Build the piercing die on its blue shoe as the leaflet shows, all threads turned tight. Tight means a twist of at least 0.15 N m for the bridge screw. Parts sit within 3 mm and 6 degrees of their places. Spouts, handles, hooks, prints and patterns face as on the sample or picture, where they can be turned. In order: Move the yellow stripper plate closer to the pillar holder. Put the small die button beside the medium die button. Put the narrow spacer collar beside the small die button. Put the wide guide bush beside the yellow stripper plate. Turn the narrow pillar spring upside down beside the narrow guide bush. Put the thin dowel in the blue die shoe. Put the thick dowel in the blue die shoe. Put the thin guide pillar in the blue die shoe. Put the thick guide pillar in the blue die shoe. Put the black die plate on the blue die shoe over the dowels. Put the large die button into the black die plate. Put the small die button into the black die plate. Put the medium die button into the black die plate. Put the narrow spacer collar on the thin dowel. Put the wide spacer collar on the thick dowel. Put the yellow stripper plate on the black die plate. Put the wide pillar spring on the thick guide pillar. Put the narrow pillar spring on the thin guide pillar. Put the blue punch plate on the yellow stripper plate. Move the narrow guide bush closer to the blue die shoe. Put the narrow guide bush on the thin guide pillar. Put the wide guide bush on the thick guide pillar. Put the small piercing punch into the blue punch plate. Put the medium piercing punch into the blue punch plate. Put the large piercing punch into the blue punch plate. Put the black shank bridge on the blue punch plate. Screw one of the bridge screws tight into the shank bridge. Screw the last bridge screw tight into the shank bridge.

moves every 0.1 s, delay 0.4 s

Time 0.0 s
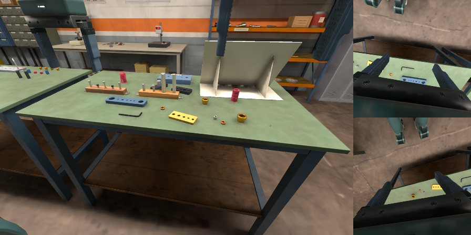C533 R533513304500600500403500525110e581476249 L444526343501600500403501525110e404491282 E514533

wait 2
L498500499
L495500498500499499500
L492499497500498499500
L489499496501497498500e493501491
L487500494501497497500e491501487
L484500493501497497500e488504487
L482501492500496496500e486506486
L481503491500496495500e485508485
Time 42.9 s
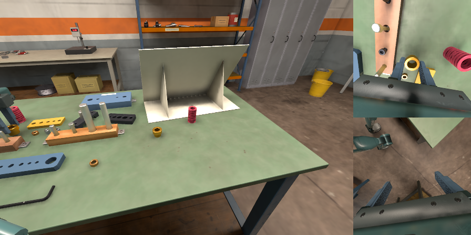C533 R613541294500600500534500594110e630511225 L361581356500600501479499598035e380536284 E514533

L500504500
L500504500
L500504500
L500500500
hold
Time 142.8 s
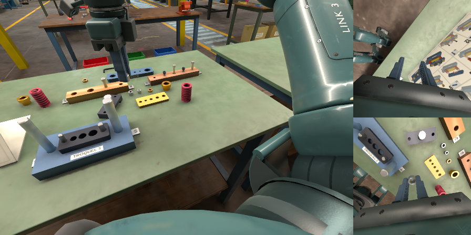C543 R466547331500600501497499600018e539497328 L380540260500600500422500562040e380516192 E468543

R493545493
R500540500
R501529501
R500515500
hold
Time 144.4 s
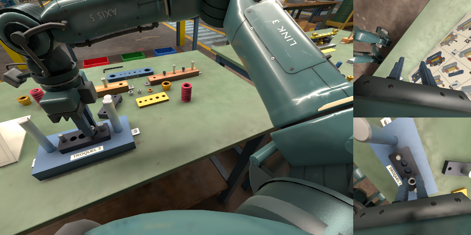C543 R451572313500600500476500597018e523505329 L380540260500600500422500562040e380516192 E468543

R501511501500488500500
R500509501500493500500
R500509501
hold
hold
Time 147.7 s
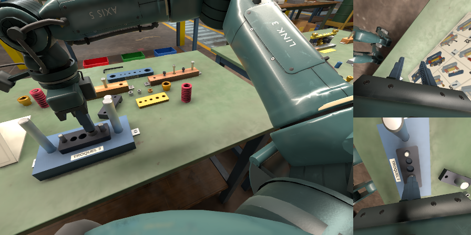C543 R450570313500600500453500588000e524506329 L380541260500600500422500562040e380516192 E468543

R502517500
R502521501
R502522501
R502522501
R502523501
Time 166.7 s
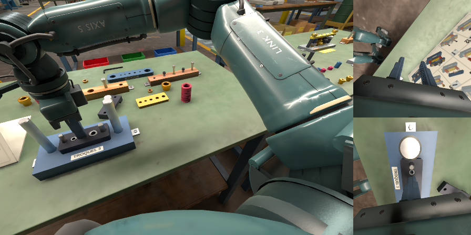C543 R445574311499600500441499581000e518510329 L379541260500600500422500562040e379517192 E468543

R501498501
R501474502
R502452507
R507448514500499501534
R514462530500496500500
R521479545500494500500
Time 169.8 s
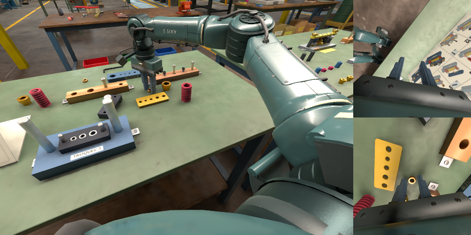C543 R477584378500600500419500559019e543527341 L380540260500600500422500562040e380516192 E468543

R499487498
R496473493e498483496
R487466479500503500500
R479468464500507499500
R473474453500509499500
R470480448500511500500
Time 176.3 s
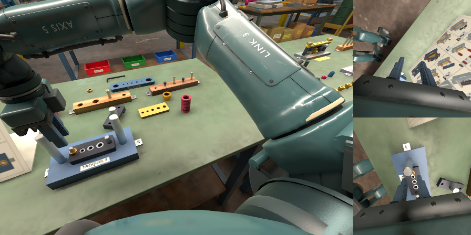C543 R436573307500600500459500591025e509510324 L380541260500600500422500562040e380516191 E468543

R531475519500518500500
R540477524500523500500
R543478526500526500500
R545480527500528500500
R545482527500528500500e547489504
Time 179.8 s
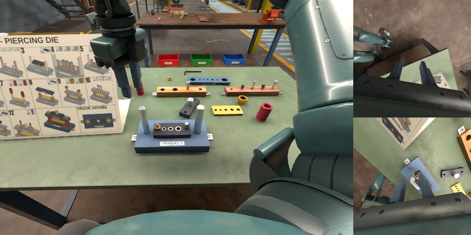C543 R476555331500600500541500591034e551499331 L380540260501600500422500562040e380516191 E468543

L498501499500500500500 B509511555
B511512564
B512513568
B511513568
B510513563
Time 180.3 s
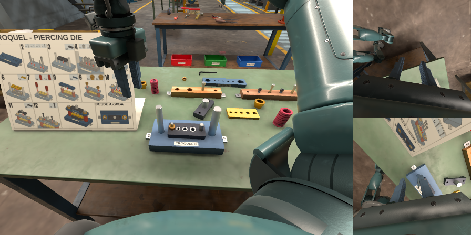C543 R476555331500600500541500591034e548499331 L380540260500600500422500562040e380516188 E468543

B509511555
B507508543
B505505528
B502502512
hold
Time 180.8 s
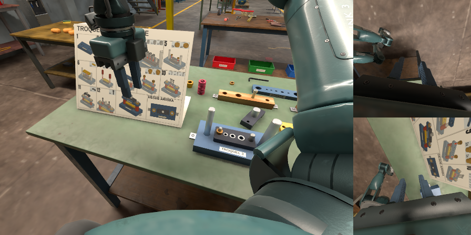C543 R476555331500600500541500591034e549499331 L380540260500600500422500562040e380516189 E468543

hold
hold
hold
R513500496
R529500493
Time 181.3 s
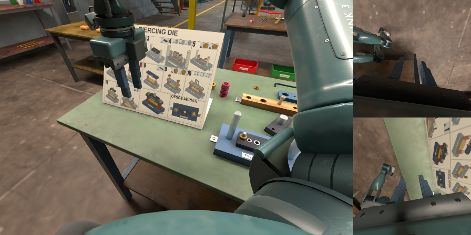C543 R476555331500600500541500591034e551499330 L380540260500600500422500562040e380516191 E468543

R546499496
R557499500
R563500506
R564500511e560523487
R564500516e556527483
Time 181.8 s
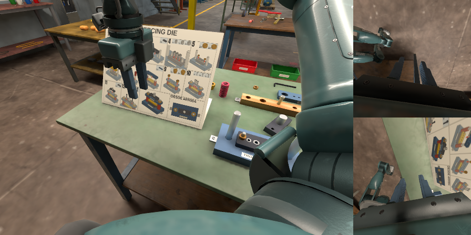C543 R484555329499600500541500591034e563500330 L380540260500600500422500562040e380516191 E468543

R563500520
R562500524
R561501527
R559502530
R557502532499500499500
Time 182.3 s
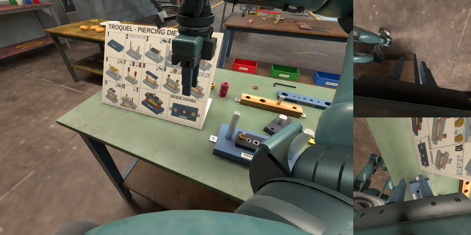C543 R518554335499600500541500591034e595515322 L380540260500600500422500562040e380516191 E468543

R551502532
R545503531
R543504532
R546505538
R548507543
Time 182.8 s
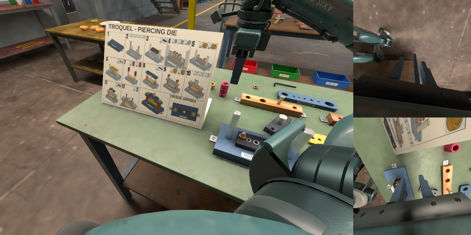C543 R550555351499600500541501591034e609533314 L380540260500600500422500562040e380516191 E468543

R547511546e496493503
R544514548e492486508
R540517550e485481515
R534525550
R527533549
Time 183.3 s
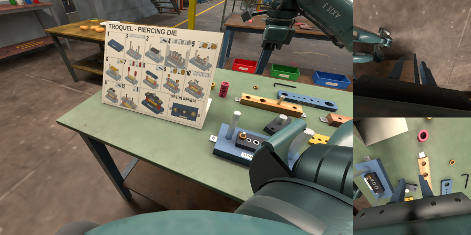C543 R575558371499600499541501591034e610534313 L380540260500600500422500562040e380516191 E468543

R519541543
R511547531e475511523
R505546520e484520516
R502538511501500499500e491516509
R500526505
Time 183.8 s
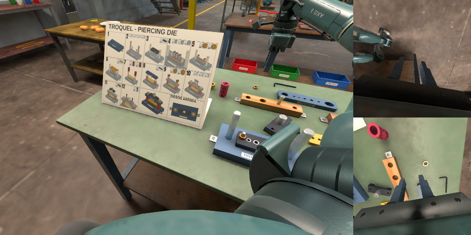C543 R593572397499600499541501591034e598527324 L380540260500600500422500562040e380516191 E468543

R500512502
hold
hold
hold
R500500500
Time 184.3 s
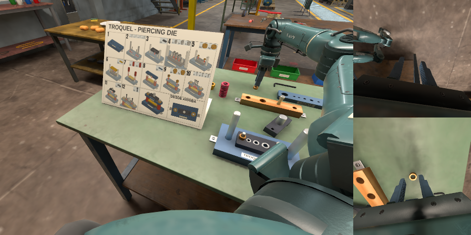C543 R595592404500600500541500591034e593534329 L380540260500600500422500562040e380516191 E468543

hold
R501500500
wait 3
R501504500
R501509500
R501511500
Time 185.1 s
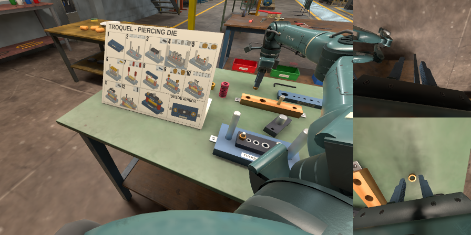C543 R595592404500600500541500591034e593534329 L380540260500600500422500562040e380516191 E468543

R500510499500500500477
R500506499
R500502500
hold
hold
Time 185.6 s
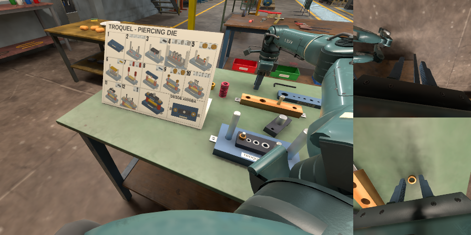C543 R595596404500600500541500591034e593535329 L380540260500600500422500562040e380516191 E468543

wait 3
R500487500
R500472499
R499457493
R498449485
R492450473499498500500
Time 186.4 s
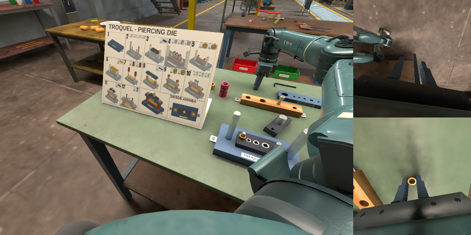C543 R596596404500600500541500591021e593535329 L380540260500600500422500562040e380516191 E468543

R485456462499496500500
R477464455499495500500
R471471453499494501500
R468478457499493501500
R467483462499494500500
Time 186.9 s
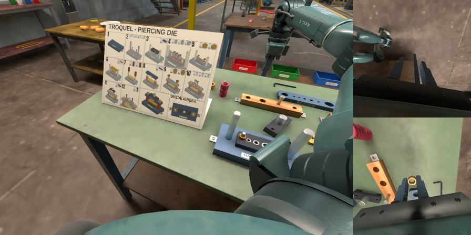C543 R593572395500600500539499592021e604531320 L380540260500600500422500562040e380516191 E468543

R466486467499494500500
R467489471499494501500
R467490474499494501500
R464489473499494500500
R455488470499493500500
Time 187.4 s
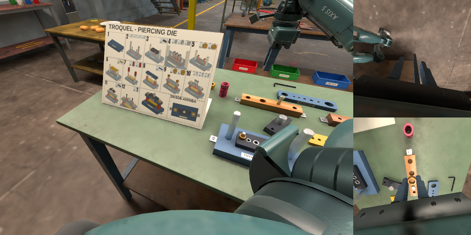C543 R577558372501600501529499596021e611536312 L380540260500600500422500562040e380516191 E468543

R448487469499492501500
R444488470499492501500
R441489473500491501500
R439490477500491501500e471463514
R438491481499491500500e464460514
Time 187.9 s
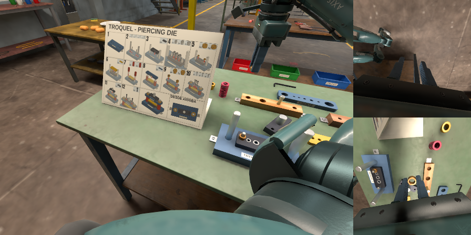C543 R556551356501600501517499599021e608528314 L380540260500600500422500562040e380516191 E468543

R437492485499491501500e457462514
R435494489499492501500
R434497495500492501500
R438503502500492501500
R446510508499494501500
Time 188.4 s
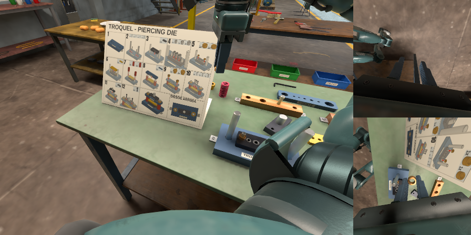C543 R524545344501600501500499600021e591508322 L380540260500600500422500562040e380516192 E468543

R460517510499496501500e464497509
R479522507
R493520503
R499511500
hold
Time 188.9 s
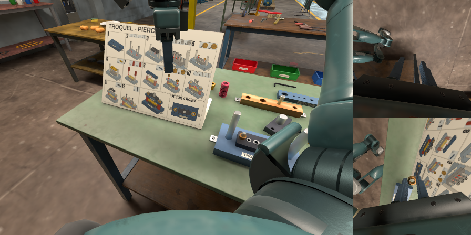C543 R493547344501600500488500599021e565499329 L380540260500600500422500562040e380516191 E468543

hold
hold
B498499496
B491498484
B481497467
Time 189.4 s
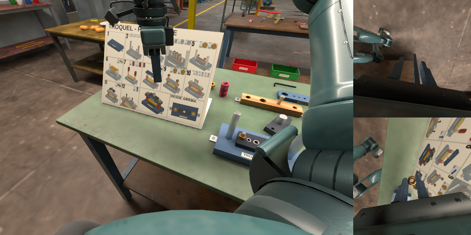C543 R490553345500600500487500599021e564501330 L380540260500600500422500562040e380516192 E468543

B472495451
B467494442
B466494439
B469495443
R499500500 B475496454
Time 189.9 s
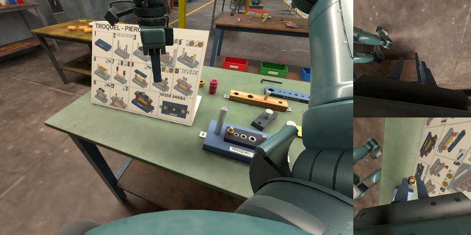C543 R490553345500600500487500599021e564501330 L380540260500600500422500562040e380516192 E468543

B483497470
B492499486
B495498488
B489494475
B479489458
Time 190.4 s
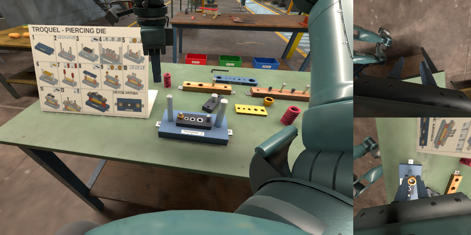C543 R490553345500600500487500599021e564501330 L379540260500600500422500562040e379516192 E468543

B471486445
B468485439
B469485440
B474487448
B481491463
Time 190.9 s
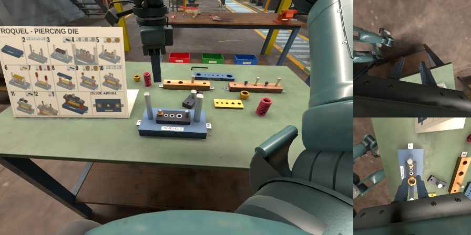C543 R490553345500600500487500599021e564501330 L380540260500600500422500562040e380516191 E468543

B490496481
hold
hold
hold
hold
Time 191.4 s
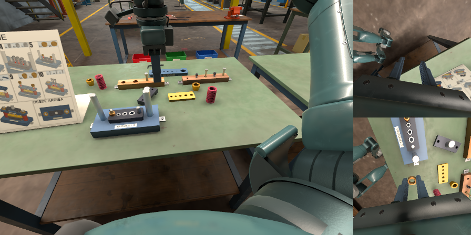C543 R490553345499600500487500599021e564501330 L379540260500600500422500562040e379516192 E468543

hold
hold
R487502502
R473506503
R461515504
R457524505501499500500
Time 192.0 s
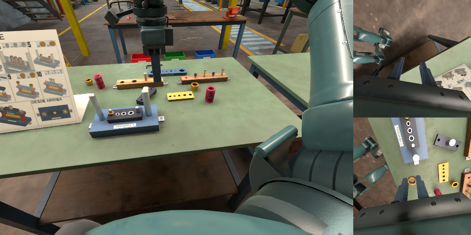C543 R490553345500600500487500599021e564501330 L380540260500600500422500562040e380516191 E468543

R468534504
R484541502
R495536501e494511505
R499526501
R500513500
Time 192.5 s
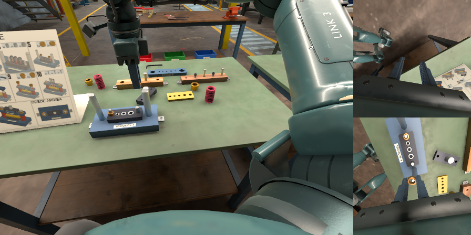C543 R472563347501600500486500599021e546504333 L380540260500600500422500562040e380516192 E468543

hold
hold
hold
R500500500
hold
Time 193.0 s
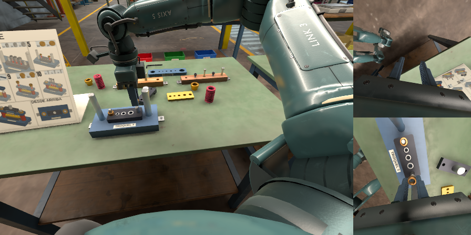C543 R470575347500600500486500599021e544508335 L380540260500600500422500562040e380516192 E468543

hold
R499500501
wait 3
R500501499
R500504499
R500506500
R500506500
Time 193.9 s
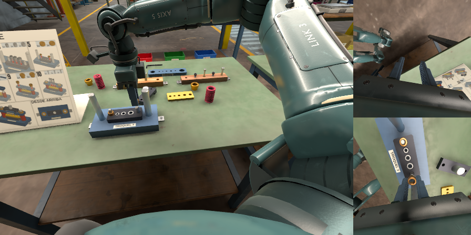C543 R470575347500600500486500599021e544508335 L380540260500600500422500562040e380516192 E468543

R500505500
R500504500
R500504500
R500504500
R500504500
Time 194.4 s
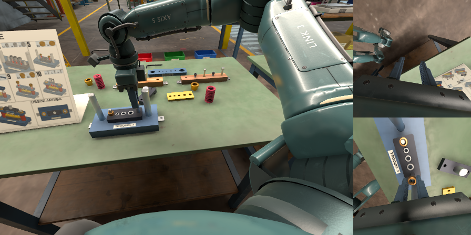C543 R470578347500600500486500599021e544509336 L380540260500600500422500562040e380516192 E468543

R500505500
R500506500
R500507500
R499509499
R499510499
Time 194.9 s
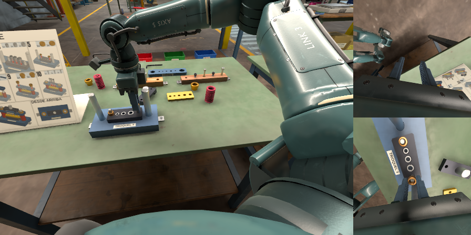C543 R470580347500600501486499599021e543510336 L380540260500600500422500562040e380516192 E468543

R499506499
R499505499
R500506499
R500505499
hold
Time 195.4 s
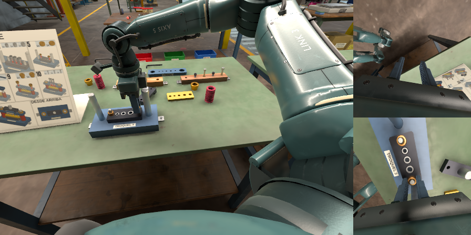C543 R470583347500600501486499599021e543511337 L380540260500600500422500562040e380516192 E468543

R499501499
hold
hold
R499500499500500500510
R499500499500500500507
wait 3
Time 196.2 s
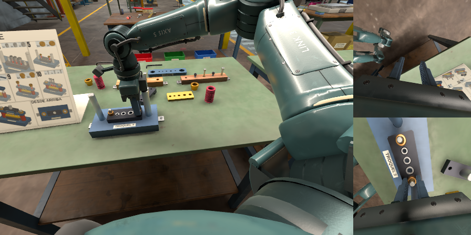C543 R470585347500600500486500599021e543512337 L380540260500600500422500562040e380516192 E468543

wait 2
R499485502
R496473507500500500537
R488476525
R482486546
R489496559e472514501
R502503562500499500500e477517502
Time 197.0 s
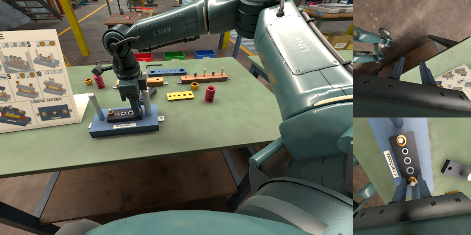C543 R470581348500600501486499599028e543510336 L380540260500600500422500562040e380516191 E468543

R521507557
R538511549500500500500
R552514535
R558516520
R556517505
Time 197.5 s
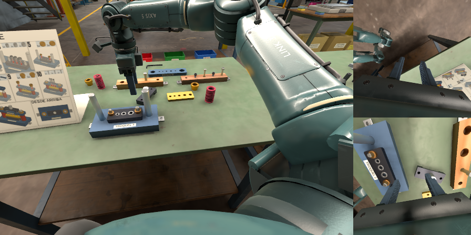C543 R466576375500600500485500599065e532518337 L380540260500600500422500562040e380516191 E468543

R548519495
R533521492500499500500
R518520493e518503499
R508513496
hold
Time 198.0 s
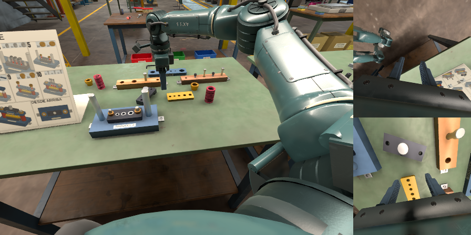C543 R494585387500600500485500599065e555521340 L380540260500600500422500562040e380516191 E468543

hold
hold
R499504500
R500509501500501500500
R500512501
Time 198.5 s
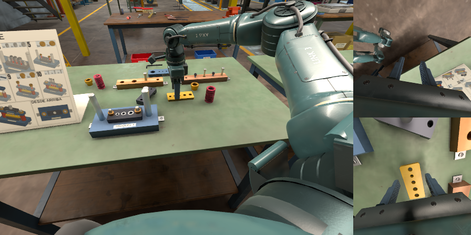C543 R502591385500600500484500599065e561522340 L380540260500600500422500562040e380516192 E468543

R500512500500500500474
R500508499
hold
R500500500
hold
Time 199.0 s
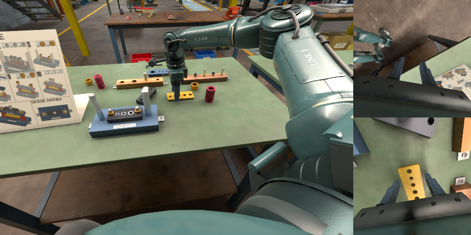C543 R502596385500600500485500599065e560524340 L380540260500600500422500562040e380516191 E468543

hold
hold
hold
hold
hold
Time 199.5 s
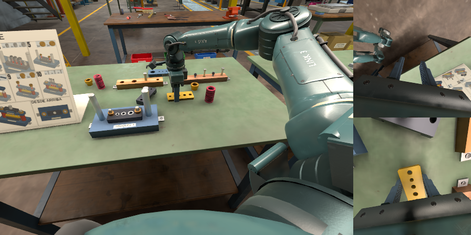C543 R502597385500600500485500599050e560524340 L380540260500600500422500562040e380516191 E468543

R497486501
R491471501
R477459498
R464455493
R454455486
R452459479e462480493
R452463472e464480490
R454466467e467482489
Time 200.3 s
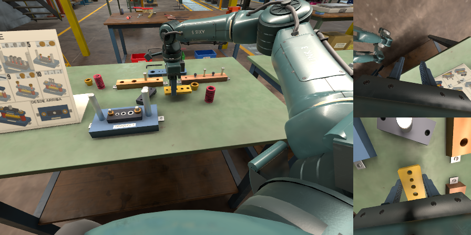C543 R495584384499600500485500599050e553519339 L380540260500600500422500562040e380516191 E468543

R456470461e471484488
R459475456e474484487
R465489450e480487488
R472505450
R484526462
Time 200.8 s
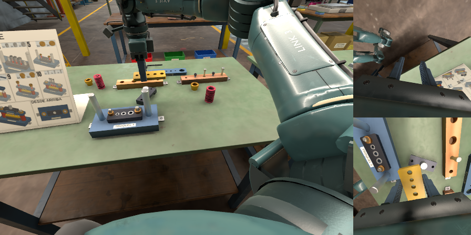C543 R469564370500600500485500599050e535509334 L380540260500600500422500562040e380516191 E468543

R494540478500499500500
R500540491
R501529497
R501514499
hold
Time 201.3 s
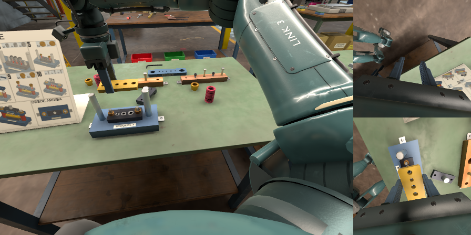C543 R454570345500600500484500599050e528508332 L380540260500600500422500562040e380516192 E468543

R500499500
hold
hold
R501501501
R501504501
R501504501
